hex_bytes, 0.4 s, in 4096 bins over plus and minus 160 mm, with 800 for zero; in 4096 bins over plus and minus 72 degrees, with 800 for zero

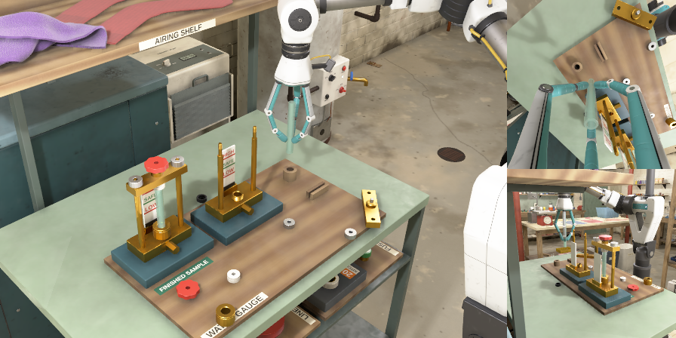R 99 724 1205, 0 100 0, -26 0 -96, 12, tips 0 -13 199, 11 6 199, -10 6 199. Base. Camera 889, 1 56 83, 100 -2 0

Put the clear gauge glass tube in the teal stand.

782C015B87FB806800FFF80080F7FF7F68077F3800800800800800800
